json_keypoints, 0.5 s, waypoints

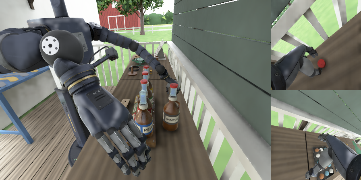R 631 -441 347, 0 0 -100, 95 -30 0, 96, tips 15 -26 115, 21 120 115, 4 120 116, -13 121 113, -28 116 93. L 654 331 49, 0 0 -100, -98 -19 0, 48, tips 15 -15 124, 24 -78 125, 6 -78 125, -10 -40 66, -21 -39 60. Base. Camera 752 -597 583, -37 80 -48, 92 39 -6
{"right": {"points": [630.5, -440.8, 467.0, 575.4, -423.0, 346.9, 686.1, -458.0, 347.1], "thumb": [14.7, -25.9, 115.0], "index": [21.2, 120.1, 115.0], "middle": [3.9, 120.2, 116.5], "ring": [-12.6, 121.0, 112.9], "little": [-28.1, 116.0, 93.3]}, "left": {"points": [654.3, 330.5, 169.5, 621.0, 324.0, 49.5, 687.6, 337.2, 49.5], "thumb": [15.1, -15.4, 124.0], "index": [23.6, -78.2, 125.2], "middle": [6.1, -78.4, 125.5], "ring": [-9.7, -40.3, 66.2], "little": [-21.0, -38.7, 60.0]}, "base": [0.0, 0.0, 0.000]}

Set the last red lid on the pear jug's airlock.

{"right": {"thumb": [14.7, -26.1, 114.9], "middle": [3.9, 120.2, 116.4], "ring": [-12.6, 121.2, 112.9], "little": [-28.3, 117.4, 92.5]}, "left": {"points": [653.8, 330.5, 134.8, 620.6, 324.0, 14.7, 687.4, 337.2, 14.8], "thumb": [15.1, -15.2, 124.0], "index": [23.7, -78.0, 125.2], "ring": [-9.8, -40.3, 65.8], "little": [-20.8, -38.7, 60.1]}}
